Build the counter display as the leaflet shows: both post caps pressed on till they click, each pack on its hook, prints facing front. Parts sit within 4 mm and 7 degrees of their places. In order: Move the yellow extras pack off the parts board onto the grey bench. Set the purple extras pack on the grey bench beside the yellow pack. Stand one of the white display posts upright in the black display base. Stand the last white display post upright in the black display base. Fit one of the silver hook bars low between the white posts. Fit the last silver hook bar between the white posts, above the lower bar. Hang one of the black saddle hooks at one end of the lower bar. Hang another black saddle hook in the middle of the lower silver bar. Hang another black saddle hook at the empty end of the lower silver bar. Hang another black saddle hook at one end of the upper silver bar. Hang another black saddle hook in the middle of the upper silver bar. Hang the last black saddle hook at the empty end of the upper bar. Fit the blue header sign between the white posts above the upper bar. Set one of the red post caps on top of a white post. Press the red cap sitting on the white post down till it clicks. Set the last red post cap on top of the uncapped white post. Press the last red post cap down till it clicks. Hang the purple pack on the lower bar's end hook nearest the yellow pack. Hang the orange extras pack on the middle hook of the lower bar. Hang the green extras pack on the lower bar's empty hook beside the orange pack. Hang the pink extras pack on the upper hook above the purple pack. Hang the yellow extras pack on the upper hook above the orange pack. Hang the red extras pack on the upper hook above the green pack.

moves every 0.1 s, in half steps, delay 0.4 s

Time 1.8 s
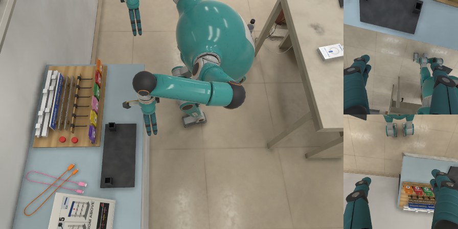C566 R466708454500600500519500402126t500425646i512574647m488574647e460679523 L484720345500600500481500598126t500575645i512426647m488426647e555684349

hold
R500496500 L500496500
R502488501e489506491 L500488500e499500490
R502478501e483504486 L502476501e498494485
R500468500e485492486 L501466498e498484485
R500458500e492482486 L501458498500500500500e498474489
R503450499499500502500e500470488 L502450501499500502500e497468493
R503448499e509460494 L502448501e497464498
R500454500e511458498 L502454501e498464499
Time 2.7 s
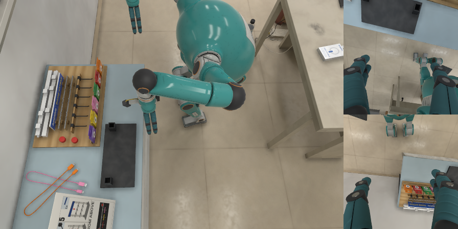C566 R466703454500600500519500402126t500425646i512574647m488574647e457679521 L484715345500600500481500598126t500575645i512426647m488426647e554682347

R500462500e507460500 L500460500e498464499
R500462500e507460500 L500462500e500462500
R502460501e509460501 L500462500e502460501
R502458501e511456502 L500458500e503458502
R502460501501500503500e509458501 L500458500e505456503
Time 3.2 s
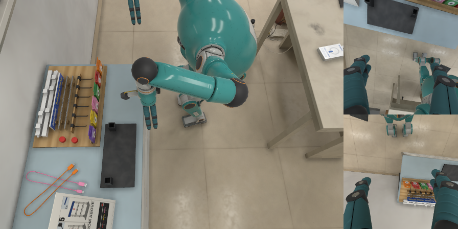C566 R466690454499600499519500402126t500425646i512574647m488574647e459669519 L484702345499600500481500598126t500575645i512426647m488426647e554672346

R502458501e510456499 L502458501501500503500e507454504
R503458499e509458501 L502460501e507454504
R502458501e511458502 L502458501e506450506
R500458500e512456503 L500456500e506446509
R500456500e515456502 L502454501e507442512
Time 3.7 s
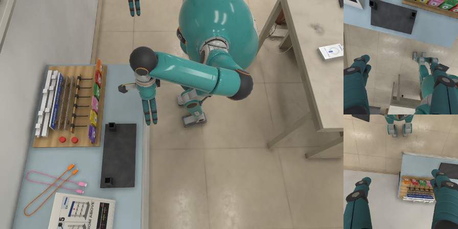C566 R467679454498600500519500402126t500425646i512574647m488574647e461657520 L484691345499600500480500598126t500575645i512426647m488426647e555660347

R502458501e513458501 L502458501e509442513
R502460501e515460502 L502462501e509440515
R500460500e518460502 L500460500e509436520
R500462500e522460500 L500460500e507436523
R498466499e523464501 L497466501500500500500e503438525
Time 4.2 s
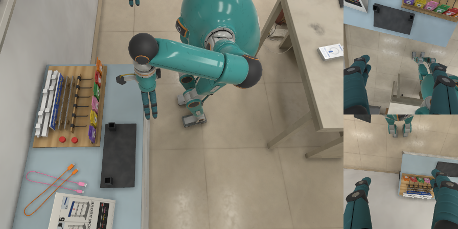C566 R467667454498600500519500402126t500425646i512574647m488574647e465645520 L485679346498600500481500598126t500575645i512426647m488426647e556645350

R496476500e525470502 L496478500e499442528
R491490499499500497500e521480501 L493490500501500498500e494456525
R489504498500500496500 L491502499501500498500
L492506497501500498500
hold
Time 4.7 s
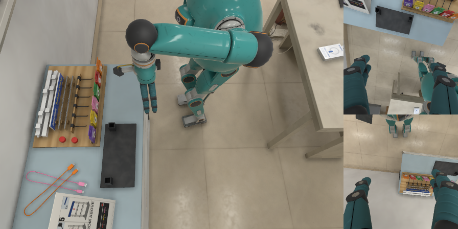C566 R467657454498600500519500402126t500425646i512574647m488574647e471634520 L485669345499600500480500598126t500575645i512426647m488426647e558628356

L503492499499500502500
hold
L503498502 E500525
hold
hold
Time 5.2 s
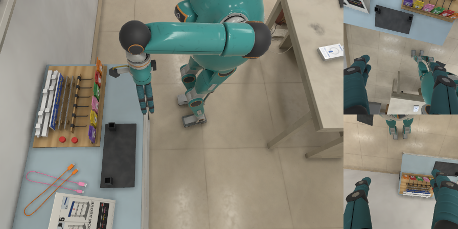C566 R465658454500600500519500402126t500425646i512574647m488574647e472634520 L483670345500600500481500598126t500575645i512426647m488426647e556626358

R500498500
hold
hold
E500501
E500515
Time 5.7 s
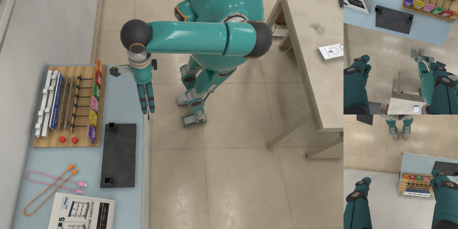C566 R466658454500600500519500402126t500425646i512574647m488574647e472634520 L483670345500600500481500598126t500575645i512426647m488426647e556626358

E500538
E500557
E500558
hold
hold
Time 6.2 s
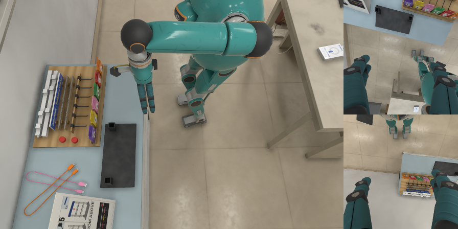C566 R466658454500600500519500402126t500425646i512574647m488574647e472634520 L483670345500600500481500598126t500575645i512426647m488426647e556626358

hold
hold
hold
hold
hold
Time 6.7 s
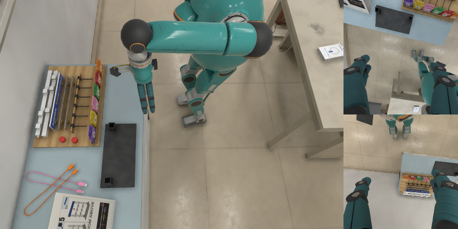C566 R466658454500600500519500402126t500425646i512574647m488574647e472634520 L484670345500600500481500598126t500575645i512426647m488426647e556626358

R487508494490506501500t500506500i500494500m500494500e502498520 L525534502
R476514489480512502500t500512500i500488500m500488500e499500535 L547568504
R479514492483512504500e500500531 L549570505
R483516496491510504500t500510499i500490499m500490499e500498522 L540560504
R484514499493508503500t500507500i500489500m500489500e502494515 L534552503
R484514499494508501500t500506500i500489500m500489500e501496513 L534552503
R484510499496508502500t500505500i500488500m500488500 L533550504e531546470
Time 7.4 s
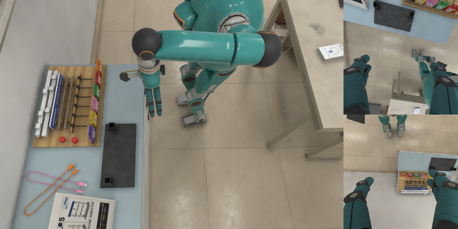C566 R462660452498600490512491401111t500435646i512563647m488563647e472634525 L491681346500600500481500598126t500575645i512426647m488426647e565631351

R485512502498508503500t500506500i500489500m500489500 L532548506e534510495
R485516505501508503500t500507500i500488500m500488500 L532548506e538474522
R484516506501508503500t500508500i500488500m500488500 L533550504e537458535
R483518504501508503500t500509500i500495500m500495500 L533552504
R480520506501512506500t500509500i500495500m500495500 L543568506
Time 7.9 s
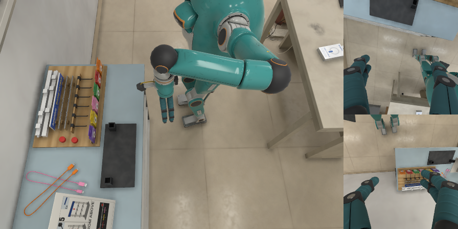C566 R458664452495599487505487401086t500445646i512548647m488548647e472634529 L500695348500600500481500598126t500575645i512426647m488426647e574643342

R470532509505516508500t500509500 L560598507
R466536512505518508500t500509500 L565618510
R466538512505518508500t500507499i500492499m500492499 L559628512
R467538515506518509500t500503500i500499500m500499500 L549632512
R467538515508518510500t500501500i500501500m500501500 L537636512
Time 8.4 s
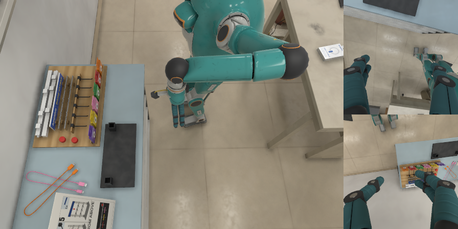C566 R452670454490599489495489401063t500457646i512537647m488537647e471636530 L512714349500600500481500598126t500575645i512426647m488426647e584635351

R468538513508518510500 L525636513
R467538515508518510500 L519642515499498502500
R469538516506516509500 L514640516
R470538517506516509500e497504501 L514638516
R469538518508516510500 L520638517
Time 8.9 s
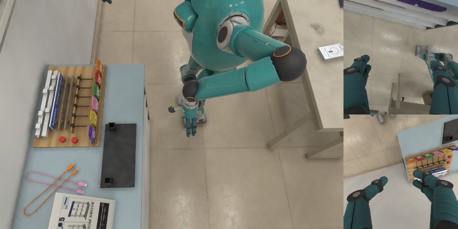C566 R442681458480598498478494403055t500463646i512535647m488535647e469639531 L525751353501600501481500598126t500575645i512426647m488426647e578641344

R470536517508516510500 L526638519
R472538518507516512500 L530636519
R472538518507516512500 L535634523
R471536519508514510500 L542632524
R472536518507514512500 L548632526
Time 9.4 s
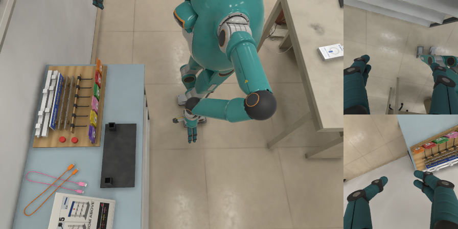C566 R433691463472596508464498407056t500463646i512536647m488536647e468641530 L531790358501600501480499598126t500575645i512426647m488426647e571675331

R472538518507516512500 L549632527499498502500
R474538519507514512500 L549630527e522608536
R474538519507514512500 L551630528e520604543
R474536519507514512500 L551628528
R474536519506514513500 L551630528
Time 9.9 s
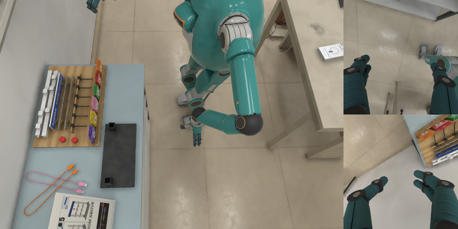C566 R425701468465592519451499413056t500463646i512536647m488536647e466645529 L543826366501600501480500598126t500575645i512426647m488426647e576709334

R475536520506512513500 L551630528
R477536518506512513500e495512492 L549626527
R478534517504510512500e496510491 L547616523
R478532517504510512500 L545608522
R480530516502510511500 L537588516
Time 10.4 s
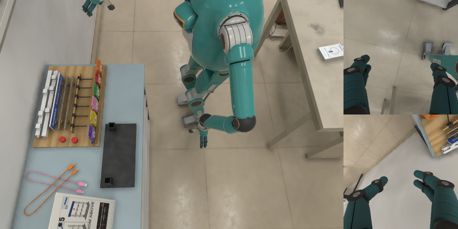C566 R418712473457586529440498420056t500463646i512536647m488536647e463650527 L557863374500600501481499598126t500575645i512426647m488426647e580737350

R481528514504508509500 L531574515498498499500
R480530516504508512500 L521550508e483540572
R479534518503508514500 L509522501e496518536
R479532518503508514500e490530501 Le502504508
R482534517502508511500 L501500498
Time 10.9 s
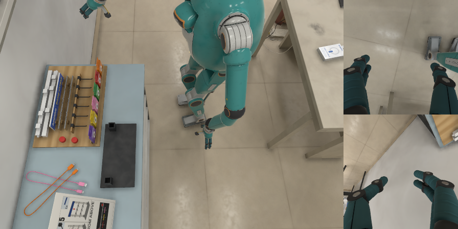C566 R412720478452580537434494426056t500463646i512536647m488536647e462654525 L568890380500600501480499598126t500575645i512426647m488426647e576757373

R479528515502508511500
R475530513501506510500
R481522507500504507500 L501500498
hold
hold
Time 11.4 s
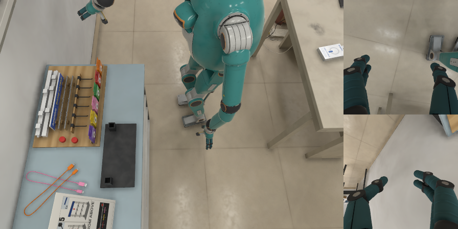C566 R406729483446573543429488431056t500463646i512536647m488536647e460661525 L569892380500600500480500598126t500575645i512426647m488426647e576759378

R500500500
hold
B500500501
B501501507
B503502518
B506503531
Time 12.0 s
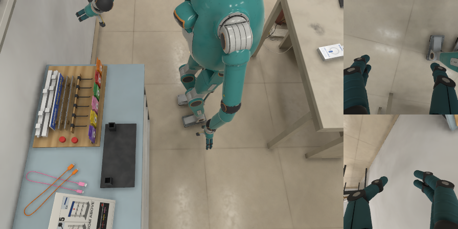C566 R404732484445571544428486432056t500463646i512536647m488536647e460663524 L569892380500600500480500598126t500575645i512426647m488426647e576759378

B508505542
R498500499 B509506552
B510507561
B512508568
B513508572
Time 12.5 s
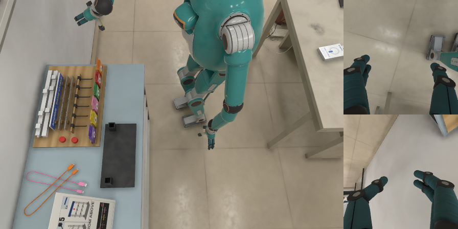C566 R402732472442571540433486427056t500463646i512536647m488536647e453663514 L574892380500600500474500596126t500575645i512426647m488426647e582759378

B513508574
B513509575
B513509576
B512508572
B511508566
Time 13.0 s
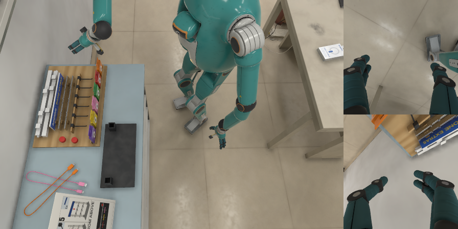C566 R401732428434571524453486413056t500463646i512536647m488536647e441663480 L591892381500600500451500587126t500575645i512426647m488426647e600759382

B510507560
B509506551
B507504542
B505503530
B503502518
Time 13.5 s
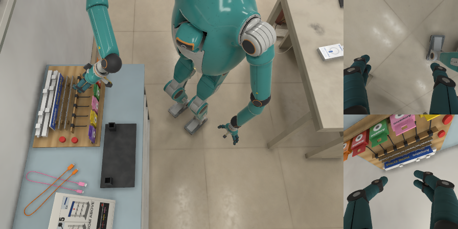C566 R413732381430571506478486404056t500463646i512536647m488536647e437663443 L608892387500600500429500570126t500575645i512426647m488426647e617759390

B501501507
hold
hold
hold
hold
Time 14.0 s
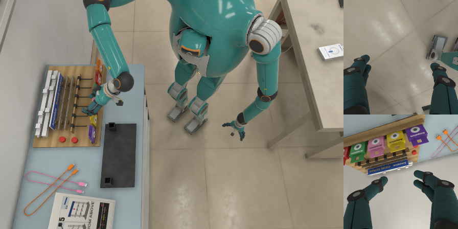C566 R423732362430571497490486402056t500463646i512536647m488536647e439663429 L616892392500600500421500561126t500575645i512426647m488426647e622759395

R500504500
R501524498
R501548496
R498570494
R496576495500498500500
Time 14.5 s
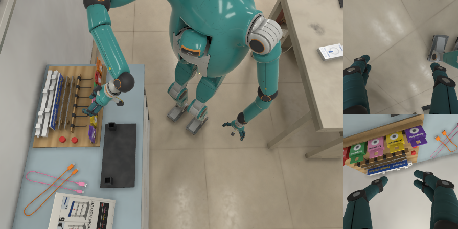C566 R423732362430571497490486402056t500463646i512536647m488536647e439663429 L616892392500600500421500561126t500575645i512426647m488426647e622759395

R495572497
R494554500e505530490
R498532499
hold
hold
